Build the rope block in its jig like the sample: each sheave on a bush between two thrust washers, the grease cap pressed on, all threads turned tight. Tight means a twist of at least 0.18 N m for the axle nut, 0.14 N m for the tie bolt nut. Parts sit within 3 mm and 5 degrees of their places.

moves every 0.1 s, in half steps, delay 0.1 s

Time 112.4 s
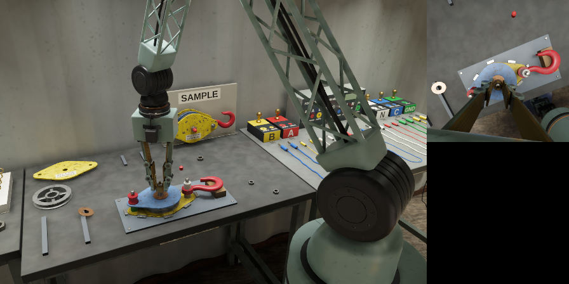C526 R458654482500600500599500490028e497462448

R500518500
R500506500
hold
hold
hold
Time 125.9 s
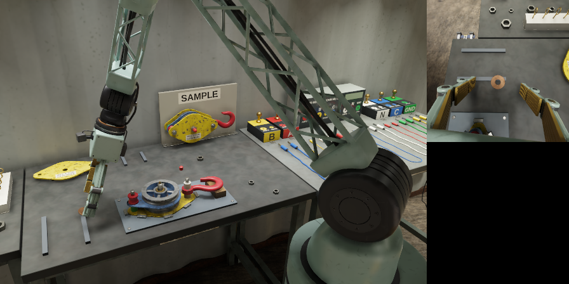C526 R404661473467593484471506595132e477478453

hold
hold
R495514498500500500460
R490528495501500502460
R490532495501500502460
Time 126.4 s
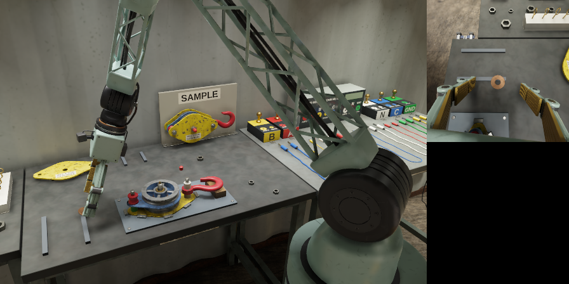C526 R404663472466593484471506595127e476480454

R494522496500500500460
R495508498500500500460
R497504499500500500470
R501502497500500500500
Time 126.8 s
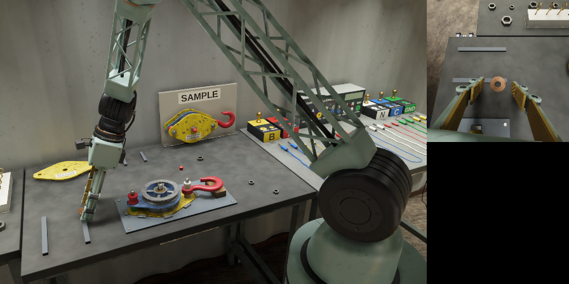C526 R402666472466593484471506595070e474482454

hold
hold
R498502501
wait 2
R498502501500500500490
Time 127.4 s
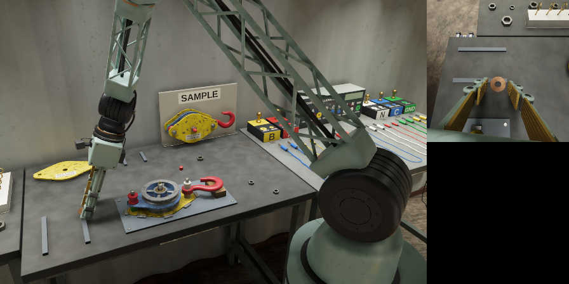C526 R402666472466593484471506595062e474482454

R498502501500500500490
R498502501501500502490
R498502501501500502478
hold
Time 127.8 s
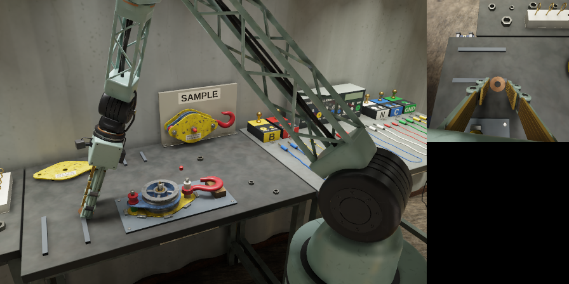C526 R402666472465592484471506595047e474482455

hold
hold
hold
R503492501
R510470503
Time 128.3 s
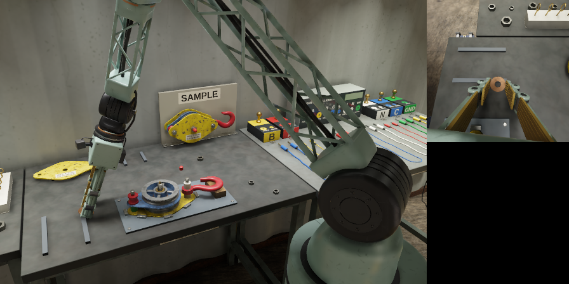C526 R402666472466593484471505595046e474482454

R512444504500502496500
R510424503503504490500
R508418503503506486500
R526424505504508481500
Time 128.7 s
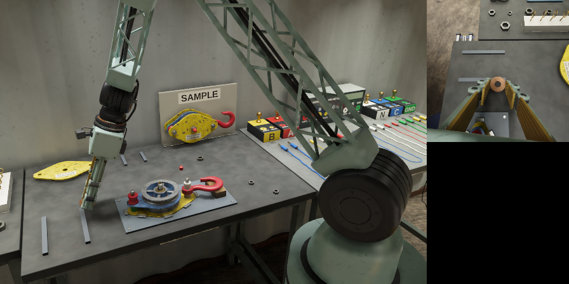C526 R404654473468594486473505596046e482472448

R546434508505510479500
R571450513507512478500
R594464518507510480500
R610482518506508481500
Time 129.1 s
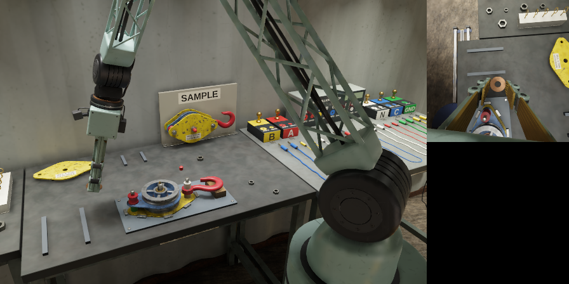C526 R415641475479597491481505598046e491463441

R616492518506508481500
R616498518506510481500
R616500518506508481500
R610502518506508481500
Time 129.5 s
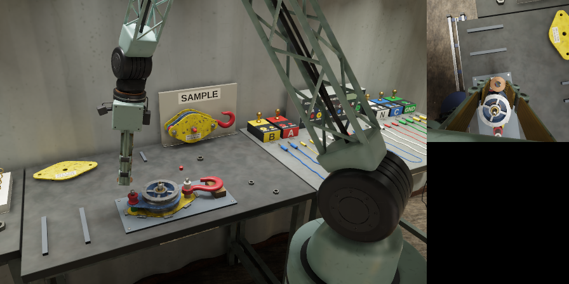C526 R439640478488599496487503599046e501457441

R598506516506508481500
R573510513505506485500
R545512506504504488500
R520508503503502490500
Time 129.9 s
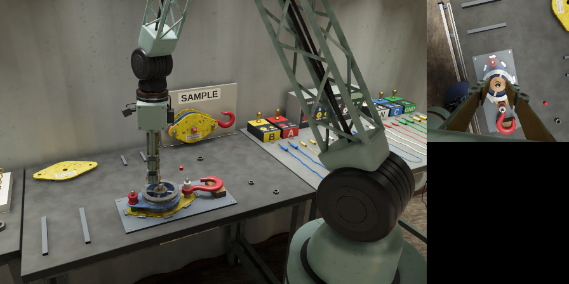C526 R457641481496600499492501600046e505455442

hold
hold
hold
hold
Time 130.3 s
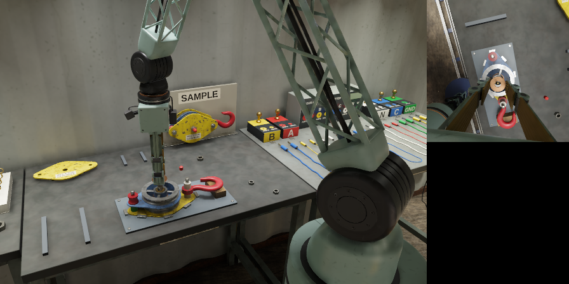C526 R458642482500600500493500600046e504456442

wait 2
R500510500
R500520500
R500526500
R502524499
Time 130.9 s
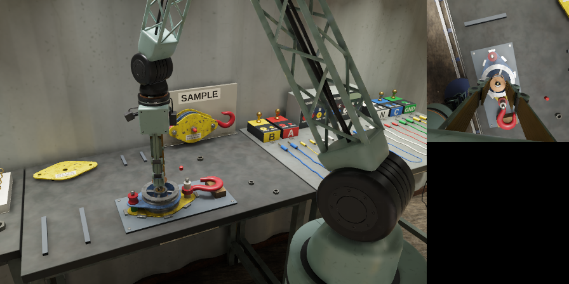C526 R458644482500600500493500600046e502458444

R500524500
R500522500
R500518500
R500514500
